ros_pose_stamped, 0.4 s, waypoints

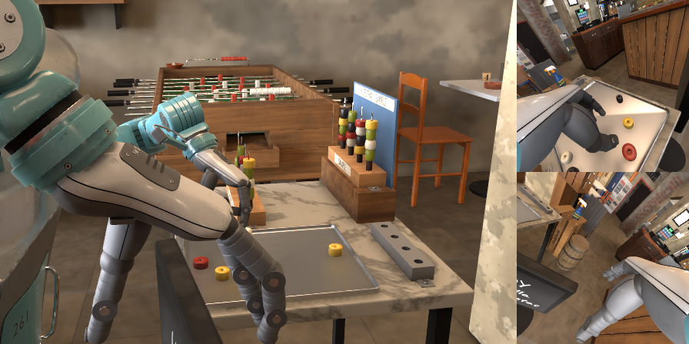R 431 -369 231, 0 0 -100, 100 0 0, 96, tips 15 -12 123, 21 106 124, 4 106 125. L 469 142 77, -13 -35 -93, -94 34 1, 27, tips 15 -18 124, 15 -76 125, 6 -43 74. Base. Camera 457 -692 447, 9 95 -31, 100 -9 -1
right_pose: {position: {x: 0.4305, y: -0.3691, z: 0.2313}, orientation: {x: 0.707, y: 0.707, z: 0.000, w: 0.001}}
right_gripper: {position: 0.0960}
right_thumb: {thumb_x: 0.0150, thumb_y: -0.0120, thumb_z: 0.1231}
right_index: {index_x: 0.0212, index_y: 0.1056, index_z: 0.1243}
right_middle: {middle_x: 0.0040, middle_y: 0.1063, middle_z: 0.1253}
left_pose: {position: {x: 0.4691, y: 0.1421, z: 0.0768}, orientation: {x: 0.566, y: -0.802, z: 0.106, w: 0.157}}
left_gripper: {position: 0.0270}
left_thumb: {thumb_x: 0.0148, thumb_y: -0.0178, thumb_z: 0.1239}
left_index: {index_x: 0.0152, index_y: -0.0762, index_z: 0.1251}
left_middle: {middle_x: 0.0059, middle_y: -0.0434, middle_z: 0.0739}
base: {forward: 0.0000, left: 0.0000, turn_left: 0.000}

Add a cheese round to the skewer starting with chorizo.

right_pose: {position: {x: 0.4306, y: -0.3692, z: 0.2312}, orientation: {x: 0.707, y: 0.707, z: 0.000, w: 0.000}}
left_pose: {position: {x: 0.4700, y: 0.1044, z: 0.0490}, orientation: {x: 0.554, y: -0.810, z: 0.110, w: 0.157}}
left_gripper: {position: 0.0269}
left_thumb: {thumb_x: 0.0147, thumb_y: -0.0198, thumb_z: 0.1239}
left_index: {index_x: 0.0152, index_y: -0.0742, index_z: 0.1251}
left_middle: {middle_x: 0.0058, middle_y: -0.0435, middle_z: 0.0741}
